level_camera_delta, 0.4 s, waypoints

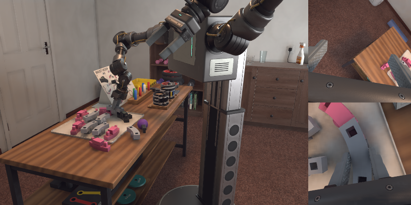R -247 527 1534, -35 92 19, 50 1 87, 33. L 8 76 741, -74 66 -11, -33 -21 92, 110. Base. Camera 597, 0 31 95, 100 0 0

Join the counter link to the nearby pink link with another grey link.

R501511500500500500467 L500500500 B500500500
